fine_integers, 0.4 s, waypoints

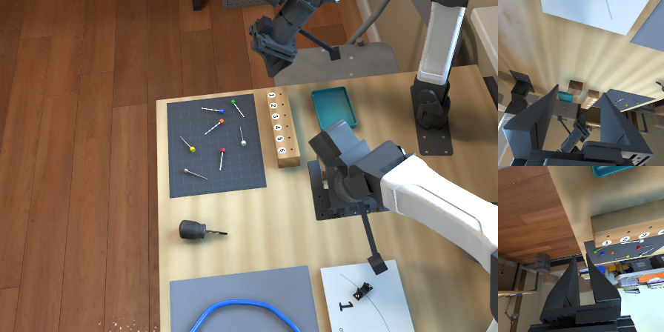R 406 -389 63, 55 9 -83, -15 99 1, 18. L 263 8 115, 5 -51 -86, 99 15 -4, 75. Camera 364 576 1045, 7 -58 -81, -100 -4 -5
40597,-38890,6298,-1815,25405,736,1799,26348,842,11469,17501,20633,-5273,7500

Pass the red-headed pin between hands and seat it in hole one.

40540,-38819,5682,-1879,25410,678,1798,26346,845,11471,17499,20633,-5272,7500
